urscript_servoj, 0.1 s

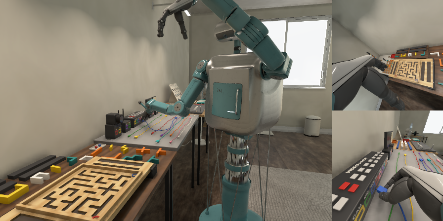R joints 32 9 77 82 -50 -54 89, 246 -747 48, 36 -49 -80, -83 -55 -4, 6, tips 19 32 124, 15 61 125, 7 46 62. L joints 116 11 -55 62 60 -109 42, 559 99 574, 0 0 -100, -100 0 0, 96, tips 15 12 123, 21 -106 124, 4 -106 125. Torso joints 354. Base. Camera 1066 794 436, -55 -81 -18, -83 56 0
servoj([0.5522, 0.1506, 1.3358, 1.4341, -0.8733, -0.9478, 1.5556]) # right
rq_move(238) # right
set_thumb([0.019, 0.032, 0.124]) # right
set_index([0.015, 0.061, 0.125]) # right
set_middle([0.007, 0.046, 0.062]) # right
servoj([2.0318, 0.1874, -0.9639, 1.0866, 1.0490, -1.9012, 0.7264]) # left
rq_move(0) # left
set_thumb([0.015, 0.012, 0.123]) # left
set_index([0.021, -0.106, 0.124]) # left
set_middle([0.004, -0.106, 0.125]) # left
set_torso([0.354])
set_base([0.000, 0.000, 0.0000])

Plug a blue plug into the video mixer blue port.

servoj([0.5215, 0.1435, 1.3262, 1.4541, -0.8298, -0.9294, 1.4980]) # right
rq_move(255) # right
set_thumb([0.018, 0.041, 0.122]) # right
set_index([0.016, 0.053, 0.123]) # right
set_middle([0.007, 0.046, 0.061]) # right
